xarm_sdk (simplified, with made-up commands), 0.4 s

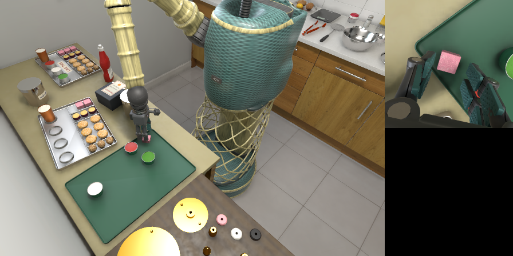R 569 -127 66, 1 1 -100, 80 60 1, 54. Base. Camera 978 536 938, -50 -44 -74, -68 73 2
arm.set_servo_cartesian([569.3, -126.7, 65.7, 179.5, 0.0, 126.7])
arm.set_gripper_position(408)
base.move(0.0, 0.0, 0.0)

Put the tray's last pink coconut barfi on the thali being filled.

arm.set_servo_cartesian([568.8, -127.6, 34.6, 179.6, 0.0, 126.2])
base.move(-0.1, 0.0, 0.0)
